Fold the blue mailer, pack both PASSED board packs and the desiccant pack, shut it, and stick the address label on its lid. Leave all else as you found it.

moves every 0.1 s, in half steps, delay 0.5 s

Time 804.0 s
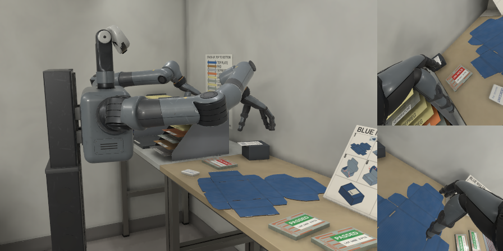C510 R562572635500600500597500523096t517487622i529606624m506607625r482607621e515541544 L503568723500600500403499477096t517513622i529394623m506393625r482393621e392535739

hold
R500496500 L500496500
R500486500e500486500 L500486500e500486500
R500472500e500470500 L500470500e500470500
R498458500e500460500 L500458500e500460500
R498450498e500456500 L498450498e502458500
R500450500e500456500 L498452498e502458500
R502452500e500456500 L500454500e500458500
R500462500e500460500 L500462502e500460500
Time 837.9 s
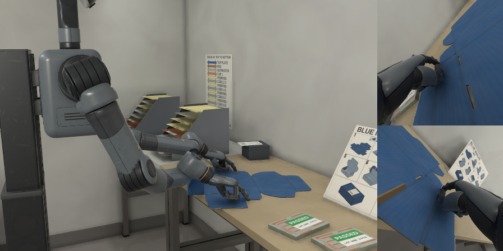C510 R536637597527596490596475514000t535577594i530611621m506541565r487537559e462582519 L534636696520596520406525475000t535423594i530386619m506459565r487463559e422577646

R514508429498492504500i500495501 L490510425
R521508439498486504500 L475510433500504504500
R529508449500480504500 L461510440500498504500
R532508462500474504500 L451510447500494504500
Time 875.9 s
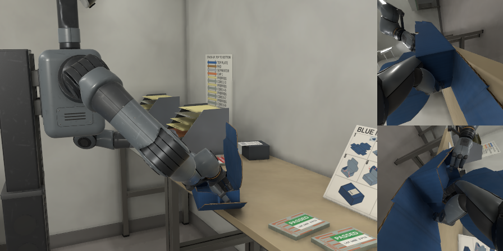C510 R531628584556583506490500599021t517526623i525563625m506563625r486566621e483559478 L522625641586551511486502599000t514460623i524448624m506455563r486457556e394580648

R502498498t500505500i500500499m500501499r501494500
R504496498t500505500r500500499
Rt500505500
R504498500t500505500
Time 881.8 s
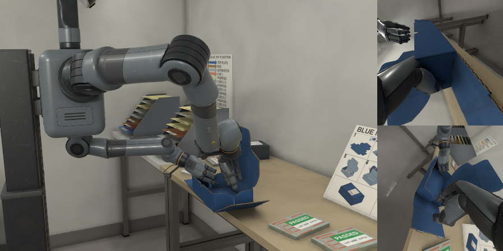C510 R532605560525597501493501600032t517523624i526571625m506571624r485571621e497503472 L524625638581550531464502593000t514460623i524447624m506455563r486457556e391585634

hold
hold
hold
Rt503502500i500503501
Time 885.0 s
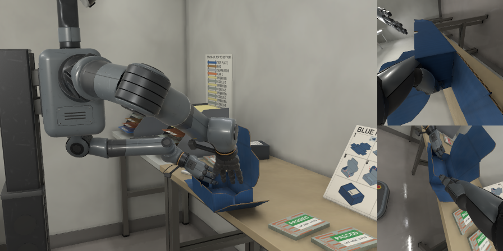C510 R523604537496599487528514595029t559603574i533643596m506653601r478644597e476519450 L524625638581549530464502593000t515460623i524447625m506455563r486457556e391585634

R502500500e467576510
Re475556511
R502502500
Rt500499500
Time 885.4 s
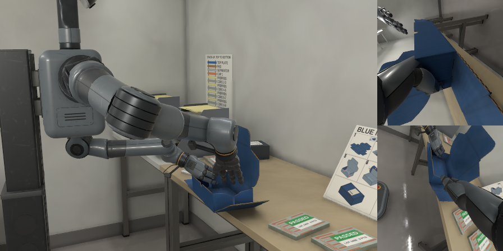C510 R523604537496599487528514595028t557604574i533643596m506653601r478644597e471531449 L524625638581550530464502593000t515460623i524447625m506455563r486457556e391586633

Rt500499500
R502500502t499500500
R498502500500502500500
R475510487502510500500
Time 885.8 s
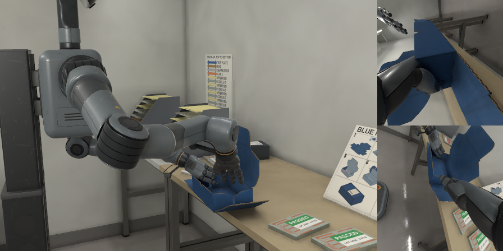C510 R523604537496599487528514595028t559603574i533643596m506653601r478644597e465545451 L524625638581550530464502593000t515460623i524447625m506455563r486457556e391586633

R449518471502518498500
R434524463502524498500
R428532460504528498500
R435550471504528498500
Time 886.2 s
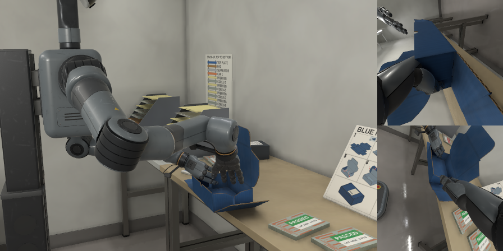C510 R523604537496599487528514595029t558603574i533643596m506653601r478644597e465545451 L524625638581550530464502593000t515460623i524447625m506455563r486457556e391586633

R449568481504526498500
R466582494504524498500
R480590501504522498500
R507578510504518496500
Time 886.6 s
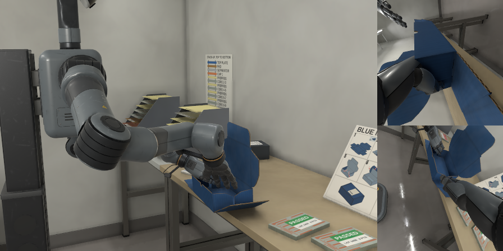C510 R513607531495599489540512591028t557603574i533643596m506653601r478644597e454542445 L524625638581549530464502593000t515460623i524447625m506455563r486457556e391586633

R531562520502512498500
R547536522500506500500
R549506518500500500500
R543478512500490498500
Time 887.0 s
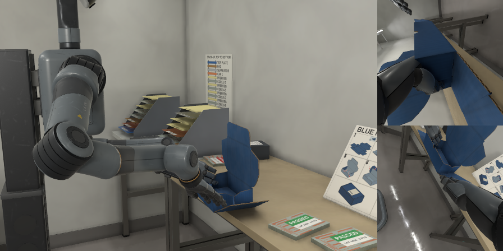C510 R501621527495600494558508581028t557603574i533643596m506653601r478644597e436548444 L524625638581549530464502593000t515460623i524447625m506455563r486457556e391586634

R536456508500478498500e555470485
R534446510500466500500e569454481
R537444514496460502500
R541442524492458504500
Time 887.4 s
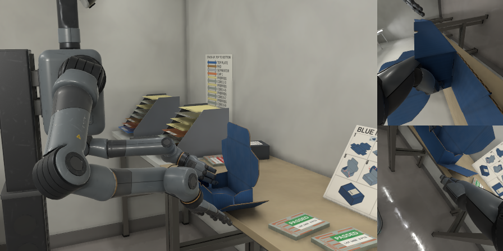C510 R505634530496600496565506576028t557603574i533643596m506653601r478644597e434560452 L524625638581549530464502593000t515460623i524447625m506455563r486457556e391586634

R542444532488456505500
R546446540484452507500
R550450547480450505500
R555454557480450503500i500501499
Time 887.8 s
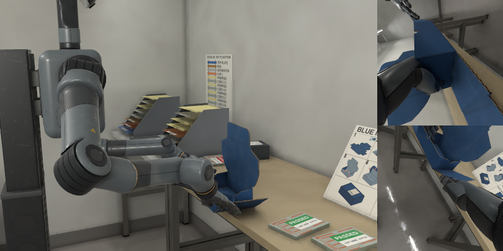C510 R515627532497600496553505584028t557603574i533643596m506653602r478644597e446555450 L524625638581549530464502593000t515460623i524447625m506455563r486457556e391586634

R551464557482454501500
R532480538490470500500
R513492515
hold
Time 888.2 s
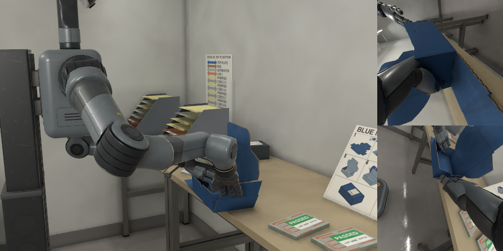C510 R524615538497599485522515596028t557603574i533642597m506653602r478644597e467548454 L524625638581549530464502593000t515460623i524447625m506455563r486457556e391586634

Rm500502498
R506500506500498500500
R527490527498478500500m500502498
R546482548498460500500 L498514500502500496500
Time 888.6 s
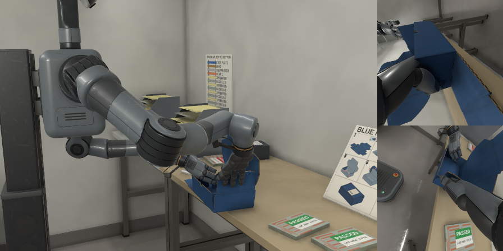C510 R534607548503596473490528596028t557603574i533643596m506652603r478644597e484548468 L524625638581550530464502593000t515459623i524447625m506455563r486457556e391586633

R539492554502470500500m500502497 L498514500502500494500
R522504547506488500500m500503497
R509508526m500503496
L498516500504502496500
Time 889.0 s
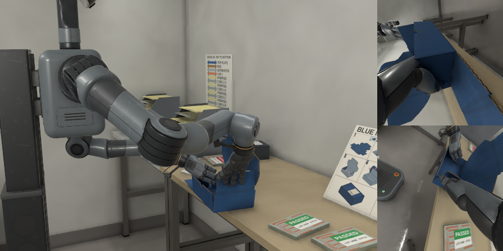C510 R534607548503596473489527596028t557603574i533643596m506652603r478644597e485548469 L524625638581549530464502593000t515460623i524447625m506455563r486457556e391586634

hold
Rm500504495
Rt501500500i500499500m500502498
Rt511493505i499495506m500499501
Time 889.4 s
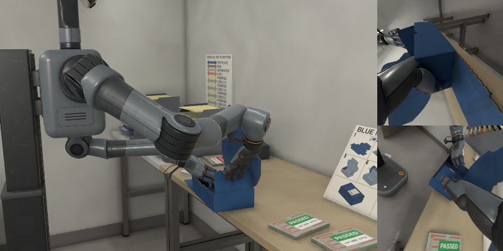C510 R542605557508596475470526592028t557603574i533643596m506652603r478644597e492548480 L524625638582549531463503593000t515460623i524447625m506455563r486457556e391586633

Rt523468520i498487513m500492508r501495506
R500500502500502502500t514438538i497473522m500473517r502486512
Rt481415545i497474519m500469517r502477517
Rt440413531m500468512r502477515
Rt447445514i499487506m500480505r502477511
